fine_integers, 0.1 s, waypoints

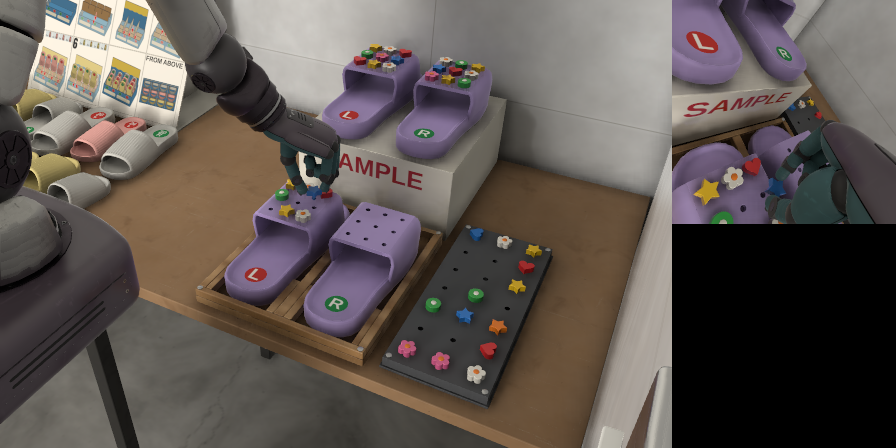R 495 -97 108, 2 -3 -100, 57 -82 4, 8, tips 15 30 125, 16 62 126, 7 43 69, -10 41 61, -21 40 56. Base. Camera -233 -516 656, 71 37 -59, 46 -89 0
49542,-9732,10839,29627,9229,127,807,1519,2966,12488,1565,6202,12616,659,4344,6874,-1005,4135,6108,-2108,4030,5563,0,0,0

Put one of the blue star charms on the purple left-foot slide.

49483,-9785,9770,29624,9222,124,0,1497,3586,12291,1611,5704,12432,639,4337,6920,-1016,4103,6131,-2055,3977,5578,7,17,3
